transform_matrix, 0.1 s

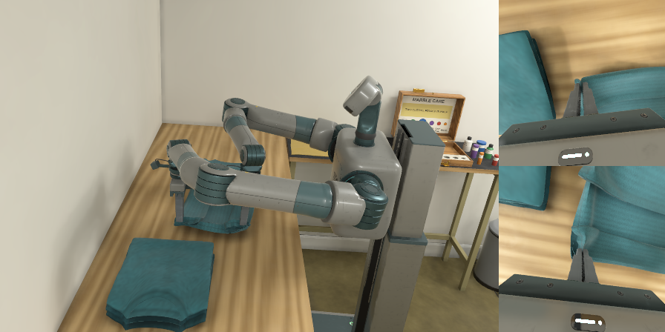R 424 -1 76, 6 0 -100, 6 -100 1, 2. L 647 11 76, -1 0 -100, 6 -100 0, 7. Base. Camera 371 1413 977, 3 -90 -44, -100 -6 6
right matrix: 0.996 0.059 0.063 0.424 0.059 -0.998 -0.003 -0.001 0.063 0.007 -0.998 0.076; gripper: 0.002
left matrix: 0.998 0.059 -0.006 0.647 0.059 -0.998 -0.003 0.011 -0.006 0.003 -1.000 0.076; gripper: 0.007
base: 0.000 0.000 0.000

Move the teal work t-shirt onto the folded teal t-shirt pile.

right matrix: 0.994 0.059 0.089 0.432 0.059 -0.998 -0.003 0.017 0.088 0.008 -0.996 0.092; gripper: 0.000
left matrix: 0.998 0.059 -0.007 0.658 0.059 -0.998 -0.001 0.032 -0.007 0.001 -1.000 0.093
